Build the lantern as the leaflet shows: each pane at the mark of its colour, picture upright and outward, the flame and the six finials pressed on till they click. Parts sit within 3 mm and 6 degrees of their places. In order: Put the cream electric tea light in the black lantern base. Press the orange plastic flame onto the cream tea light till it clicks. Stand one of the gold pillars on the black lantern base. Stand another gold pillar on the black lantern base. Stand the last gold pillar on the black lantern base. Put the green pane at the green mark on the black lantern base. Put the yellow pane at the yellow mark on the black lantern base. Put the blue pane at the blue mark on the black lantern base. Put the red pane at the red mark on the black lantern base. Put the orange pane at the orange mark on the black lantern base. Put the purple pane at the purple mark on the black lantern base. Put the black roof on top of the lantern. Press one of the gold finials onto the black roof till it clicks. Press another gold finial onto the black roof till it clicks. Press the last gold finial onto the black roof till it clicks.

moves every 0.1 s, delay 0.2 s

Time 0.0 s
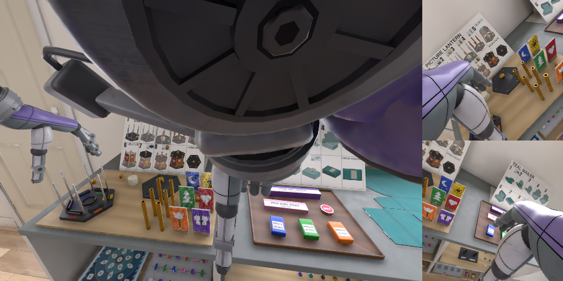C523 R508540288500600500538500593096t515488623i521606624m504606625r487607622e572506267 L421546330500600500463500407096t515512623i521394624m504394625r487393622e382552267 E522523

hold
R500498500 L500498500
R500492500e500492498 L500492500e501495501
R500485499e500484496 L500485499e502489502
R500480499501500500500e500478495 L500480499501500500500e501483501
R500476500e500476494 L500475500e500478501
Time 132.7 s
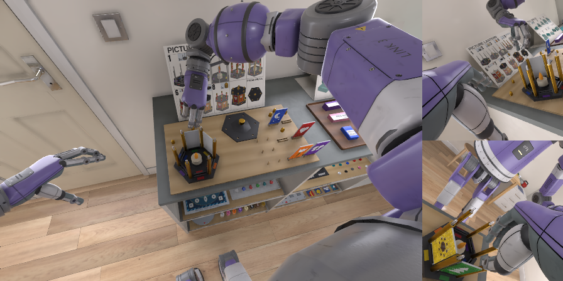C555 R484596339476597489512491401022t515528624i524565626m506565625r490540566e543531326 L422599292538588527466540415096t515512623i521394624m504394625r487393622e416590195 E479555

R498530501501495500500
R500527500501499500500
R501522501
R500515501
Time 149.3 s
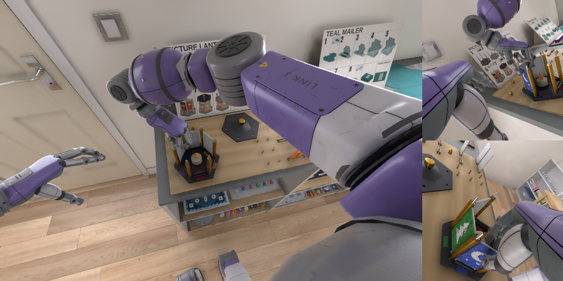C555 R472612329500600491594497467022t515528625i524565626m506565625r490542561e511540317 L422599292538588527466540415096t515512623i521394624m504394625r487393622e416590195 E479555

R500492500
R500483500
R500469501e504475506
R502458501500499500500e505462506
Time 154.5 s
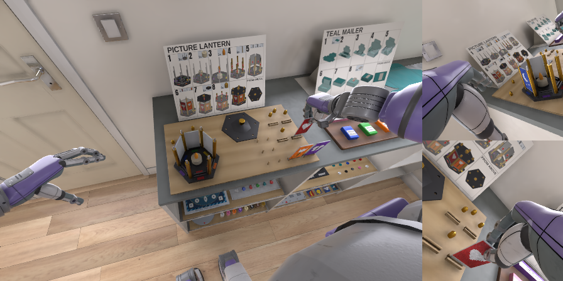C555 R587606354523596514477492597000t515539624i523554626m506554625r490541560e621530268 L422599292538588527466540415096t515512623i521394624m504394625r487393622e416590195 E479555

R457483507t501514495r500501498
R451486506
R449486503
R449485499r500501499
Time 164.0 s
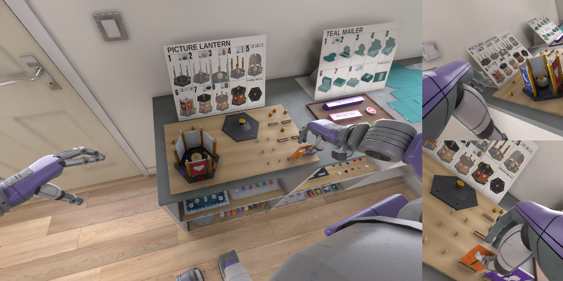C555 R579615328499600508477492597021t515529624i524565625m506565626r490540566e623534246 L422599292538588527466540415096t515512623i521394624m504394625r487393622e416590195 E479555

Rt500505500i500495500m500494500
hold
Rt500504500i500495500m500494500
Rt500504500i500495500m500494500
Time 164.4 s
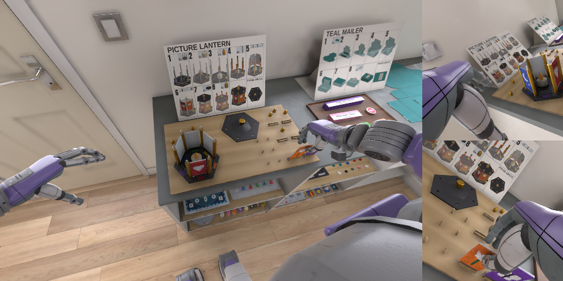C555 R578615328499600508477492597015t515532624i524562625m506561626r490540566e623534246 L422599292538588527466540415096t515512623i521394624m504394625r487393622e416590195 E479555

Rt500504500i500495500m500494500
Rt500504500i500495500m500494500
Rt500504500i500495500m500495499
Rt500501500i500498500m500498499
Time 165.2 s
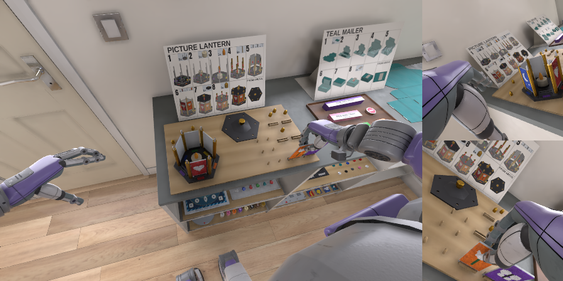C555 R578615328499600508477492597001t515537624i524553625m506553625r490540565e623534246 L422599292538588527466540415096t515512623i521394624m504394625r487393622e416590195 E479555

R500497500r500500497
R499486500
R497476499500499500500r500500497
R487478498499494500500
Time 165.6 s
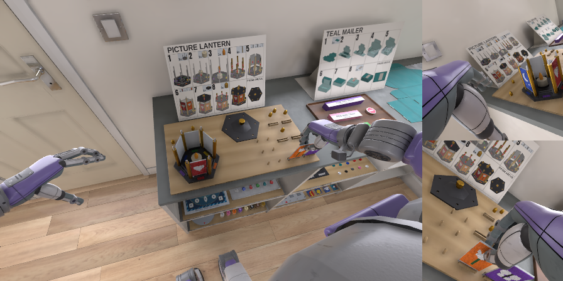C555 R578614329499600508477492597000t515538624i523553625m506553625r490540562e623533246 L422599292538588527466540415096t515512623i521394624m504394625r487393622e416590195 E479555

R475487498499490500500r500501497
R461492497500485500500e501497517
R453495495500481500500e500501523
R447495494500478501500t501515495r500501499
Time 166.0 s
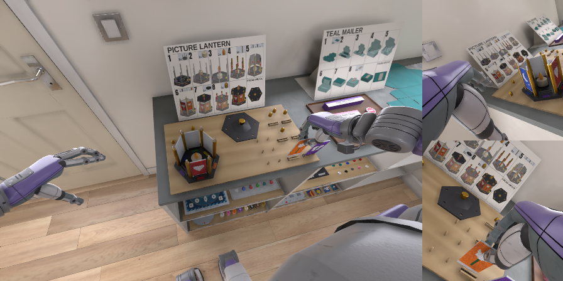C555 R571605328498600507467492594000t515538624i523553625m506553625r490541558e623528249 L422599292538588527466540415096t515512623i521394624m504394625r487393622e416590195 E479555

R446495494500478501500
R446495495500479500500
R447495495500479500500t501514495r500501499
R446494494500478501500
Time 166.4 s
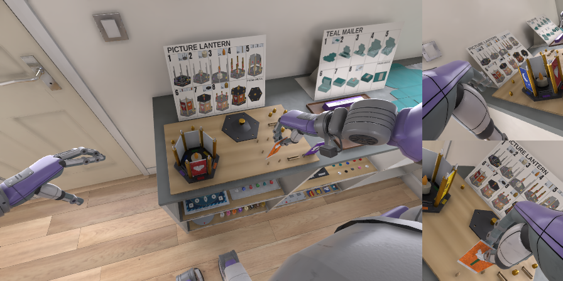C555 R547603325495600507438492578000t515539624i523553625m506553625r490542557e621528266 L422599292538588527466540415096t515512623i521394624m504394625r487393622e416590195 E479555

R448494494500479501500
R448495495500479500500
R447495495500479500500e469498551
R454495495500482500500
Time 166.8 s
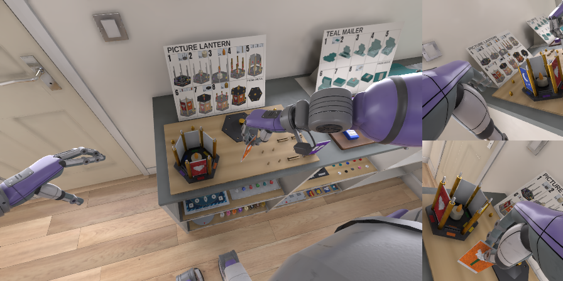C555 R523600322493600505416492554000t515538624i523553625m506553625r490543556e612529288 L422599292538588527466540415096t515512623i521394624m504394625r487393622e416590195 E479555

R461497496500484501500
R476505497500490501500
R489512499
R497514500500499500500
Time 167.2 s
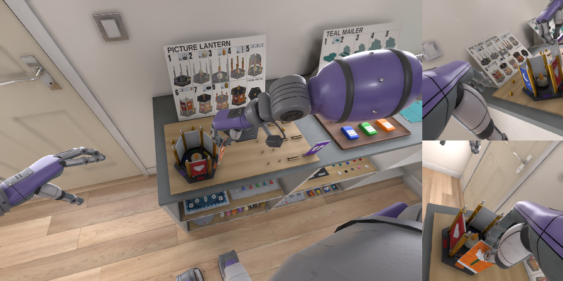C555 R506599320493600503406492532000t515538624i523553625m506553625r490543556e602528301 L422599292538588527466540415096t515512623i521394624m504394625r487393622e416590195 E479555

R500513500
R500508500
hold
hold
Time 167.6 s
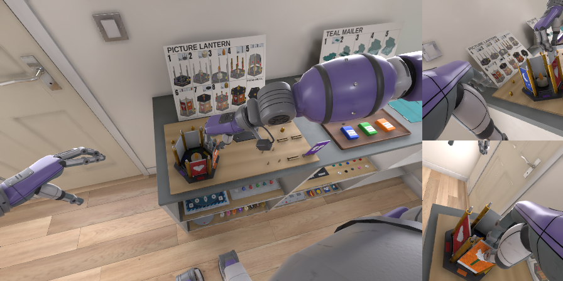C555 R503605320493600502404492528000t515538624i523553625m506553625r490543556e598530305 L422599292538588527466540415096t515512623i521394624m504394625r487393622e416590195 E479555

hold
R499501500500499500500t500514495i499495498
R496502501500498500500
R494503502501497499500
R493503503501497498500
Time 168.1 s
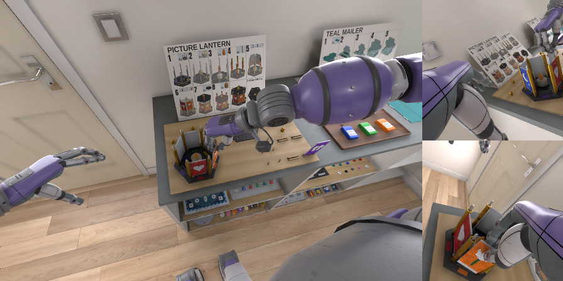C555 R503605320492600502404492528000t515539624i523554625m506553625r490543556e598531305 L422599292538588527466540415096t515512623i521394624m504394625r487393622e416590195 E479555

R495503502
R497504501500499499500
R499506500
R500507500
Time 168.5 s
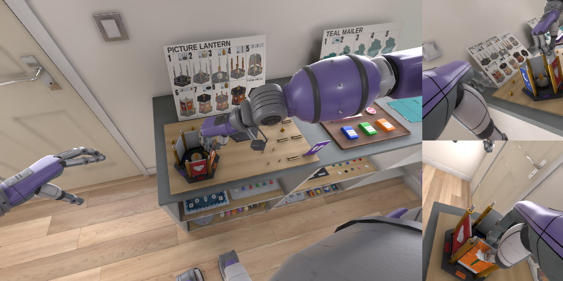C555 R500607321494600503403494524000t515539624i523554625m506553625r490543556e594531308 L422599292538588527466540415096t515512623i521394624m504394625r487393622e416590195 E479555

R500507500
R500507500
R500506500500500499500
R499505500500500498500
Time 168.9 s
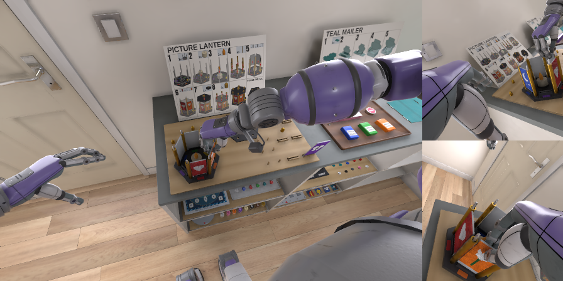C555 R500610321495600503403494524000t515539624i523554625m506553625r490543556e594532309 L422599292538588527466540415096t515512623i521394624m504394625r487393622e416590195 E479555

R499503501500500498500
hold
hold
Rt499511496i499496499m500494497
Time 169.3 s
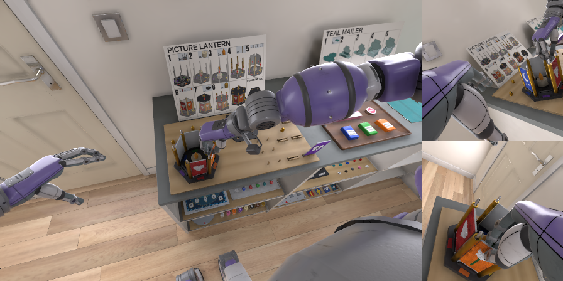C555 R500612321497600503403496524000t515539624i523554625m506553625r490543556e592533310 L422599292538588527466540415096t515512623i521394624m504394625r487393622e416590195 E479555

Rt500504499i500499500m500498499
Rt500499500i500501500m500501500
Rt500499500
Rt500498500i500502500m500502500
Rt500498500i500503500m500502500
Rt500494500i500506500m500507500r500499502
Rt500492500i500508500m500510500r500499505
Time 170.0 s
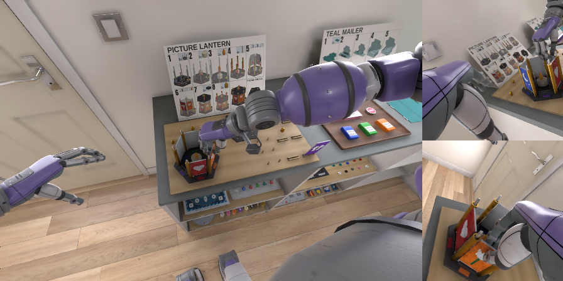C555 R500612321497600503403496524005t515536624i523556625m506555626r490543556e592533310 L422599292538588527466540415096t515512623i521394624m504394625r487393622e416590195 E479555

Rt500494500i500507500r500499505
Rr500499506
Rr500499505
Rr500499504
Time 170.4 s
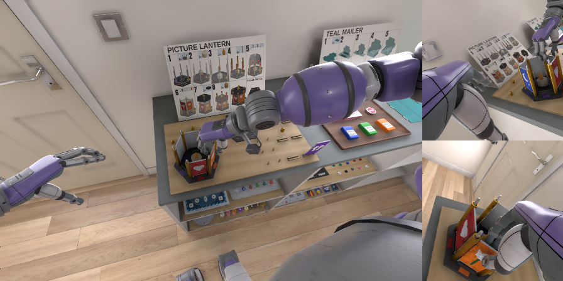C555 R500612321497600503403496524020t515529624i523564625m506564626r490542561e592533310 L422599292538588527466540415096t515512623i521394624m504394625r487393622e416590195 E479555

R500498500
R500492500r500500501
R500483500r500500501
R500469499499500500500e505481498
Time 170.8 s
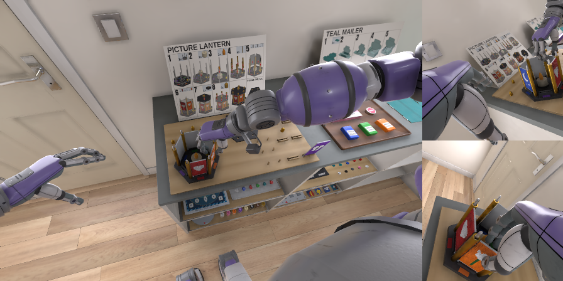C555 R500611321497600503403496524021t515529624i523565625m506565626r490540565e592533310 L422599292538588527466540415096t515512623i521394624m504394625r487393622e416590195 E479555

R502459500e508476495
R510461501500503500500
R520470502500507500500
R534486503500511500500
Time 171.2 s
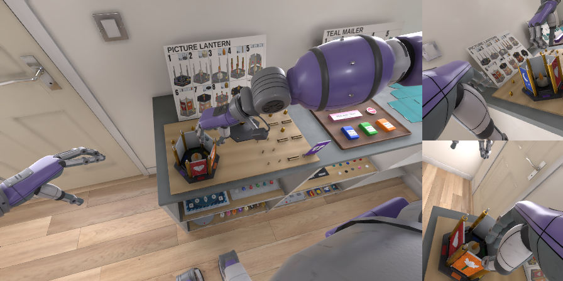C555 R502595322497600503403496526022t515528624i523565625m506565626r490540566e598524306 L422599292538588527466541415096t515512623i521394624m504394625r487393622e416590195 E479555

R546498505501515500500
R553505506501518500500
R553507506501518500500
R553507505501518499500
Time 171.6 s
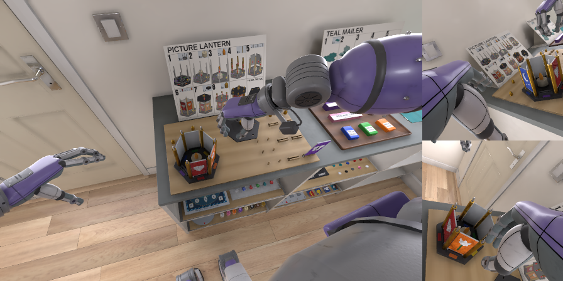C555 R520592324497600505411495546022t515528624i523565625m506565626r490540566e612526288 L422599292538588527466541415096t515512623i521394624m504394625r487393622e416590195 E479555

R553507506502518499500
R554507506502518499500e514508449
R554507506501518499500e510504453
R554507506501518499500e507498458
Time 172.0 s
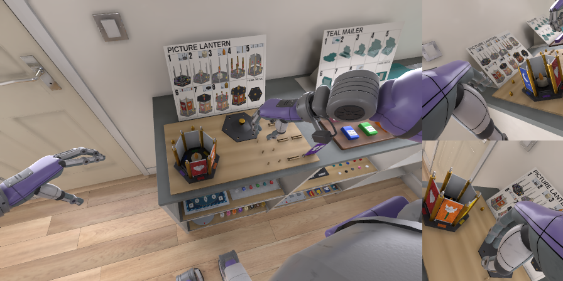C555 R541594326499600507425494565022t515528624i523565625m506565626r490540566e620529270 L422599292538588527466541415096t515512623i521394624m504394625r487393622e416590195 E479555

R554508506501518499500e503492467
R553507507501518499500e502488473
R553507507501518499500e501489478
R553506506502518499500
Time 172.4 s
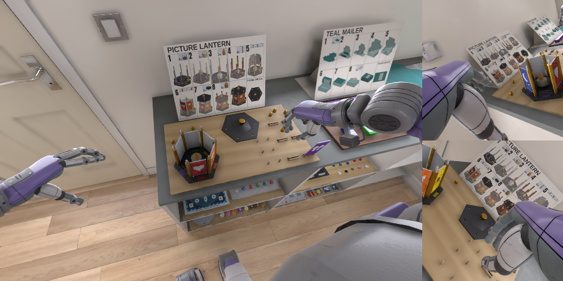C555 R568598329502600509448494585022t515528624i523565625m506565626r490540566e623527249 L422599292538588527466540415096t515512623i521394624m504394625r487393622e416590195 E479555

R550507506502517499500
R542511504501514499500
R531514503500511499500
R517522502500506499500e500512500
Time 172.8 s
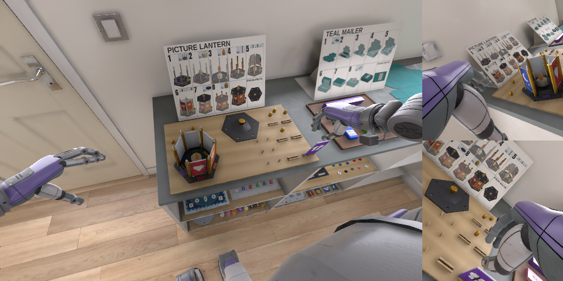C555 R589602332505599510471492595022t515528624i523565625m506565626r490540566e623526242 L422599292538588527466540415096t515512623i521394624m504394625r487393622e416590195 E479555

R506529501500502499500e499519506
R501526501e499516507
R499517500e499510506
R499509500e500504502
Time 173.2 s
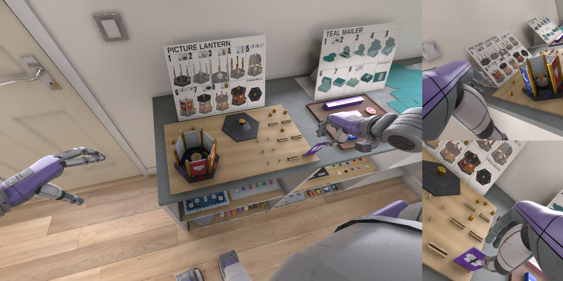C555 R594612332506599509476492597022t515528624i523565625m506565626r490540566e623531243 L422599292538588527466540415096t515512623i521394624m504394625r487393622e416590195 E479555

hold
hold
hold
Rt500505500i500496500m500494499
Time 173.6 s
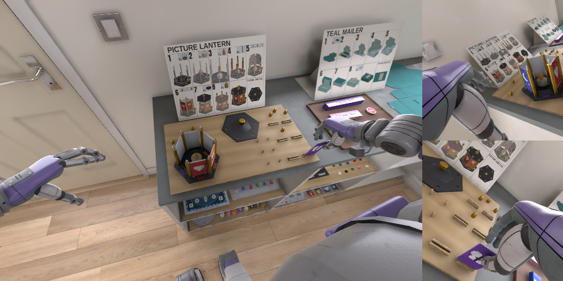C555 R594614332507599509476492597022t515528624i523565625m506565626r490540566e623533244 L422599292538588527466540415096t515512623i521394624m504394625r487393622e416590195 E479555

hold
Ri500496500m500494500
Rt500504500i500496500m500495500
Rt500504500i500496500m500495500
Rt500504500i500496500m500495500
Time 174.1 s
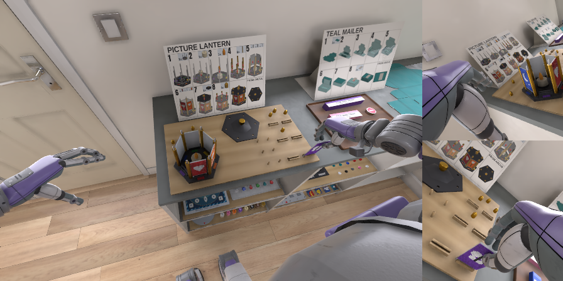C555 R594615332507599509476492597012t515533624i523561625m506559625r490540566e623533244 L422599292538588527466540415096t515512623i521394624m504394625r487393622e416590195 E479555

Rt500504500i500495500m500495500
Rt500504500i500495500m500495500
Rt500499500i500495500m500500499
Rt500503499i500499500m500498499
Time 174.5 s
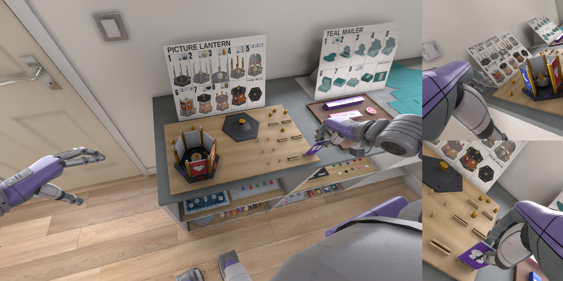C555 R594614332507599509476492597004t515537625i524556625m507554626r490540566e623533244 L422599292538588527466540415096t515512623i521394624m504394625r487393622e416590195 E479555

Rt501510497i499498499m499495498r500500498
Rt502517495i499496498m499493497r500500497
Rt502517494i498494497m499492496
R500493500i499493497m499491495r500500497
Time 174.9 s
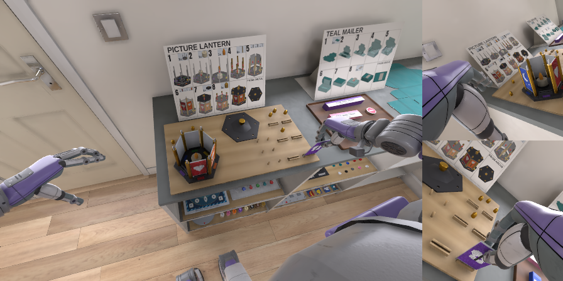C555 R594614332507599509476492597001t515538625i523554625m506553626r490540565e623533244 L422599292538588527466540415096t515512623i521394624m504394625r487393622e416590195 E479555

R499479500r500500497
R492474502500502500500
R480479506500505500500r500500497
R466483510500507500500
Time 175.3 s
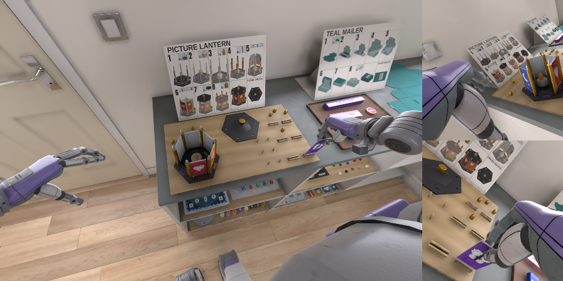C555 R593609332507599509477492597000t515539624i524553625m506553625r490540561e623530243 L422599292538588527466540415096t515512623i521394624m504394625r487393622e416590195 E479555

R453484513500509500500
R446484513500511500500t501516494r500501498e497509547
R445483512500512500500e492494561
R447482509500512500500e486481571
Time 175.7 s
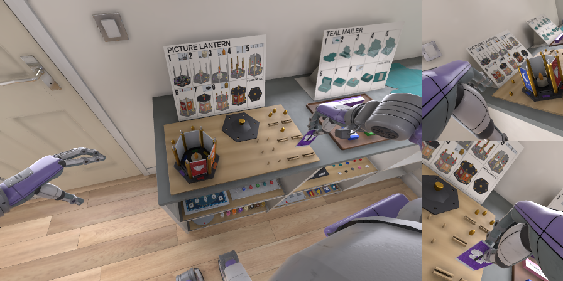C555 R580602336507599509486492599000t515539624i524553625m506553625r490540559e623533250 L422599292538588527466540415096t515512623i521394624m504394625r487393622e416590195 E479555

R447485506500512500500i498493497m500491496r500501498e476482574
R448484504500512500500
R449483502500512500500
R448483499499512500500
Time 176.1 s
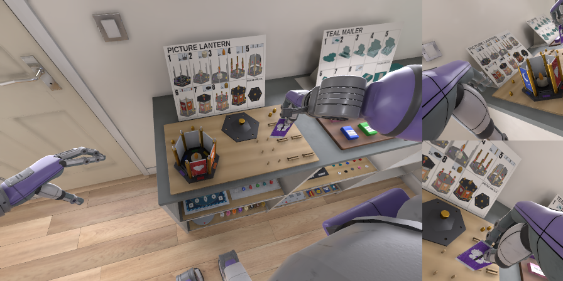C555 R553594340509599507507492599000t515539624i524553625m507553626r490542556e613527287 L422599292538588527466540415096t515512623i521394624m504394625r487393622e416590195 E479555

R449484497499512500500
R450484495500512500500e440482549
R451484492500512500500e437483541
R452483490500512500500e437485531
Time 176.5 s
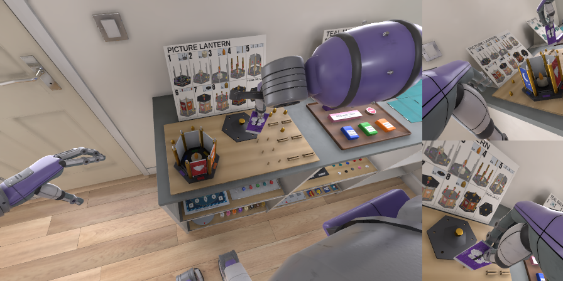C555 R531586339510599505525492596000t515539624i524553625m507553626r490542556e589519312 L422599292538589527466540415096t515512623i521394624m504394625r487393622e416590195 E479555

R453483488499512500500e437479523
R454483485499512500500e432469514
R456485483499512499500e434465506
R456483481500511500500e436463496
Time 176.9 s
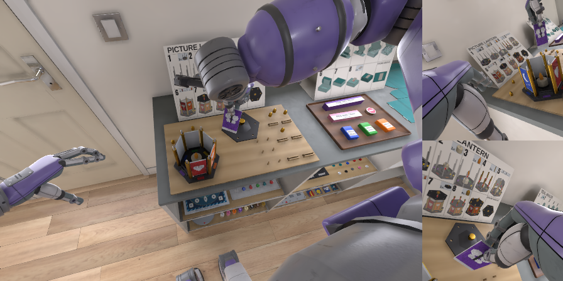C555 R510579334511599503543493590000t515539624i524553625m507553626r490542556e560509323 L422599292538589527466540415096t515512623i521394624m504394625r487393622e416590194 E479555

R457484478500511500500e438464489
R458482477500512500500e441464481
R459484474499512500500e447473479
R462487474500511500500e454487482
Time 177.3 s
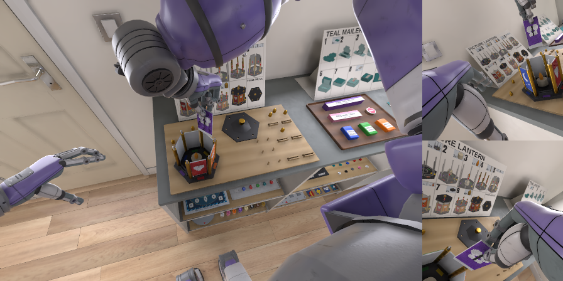C555 R491572326512599502558492581000t515539624i524553625m507553626r490542556e533494318 L422599292538588527466540415096t515512623i521394624m504394625r487393622e416590195 E479555

R468496476499509500500e462501488
R479510483499506500500
R488526490500504501500
R496538497
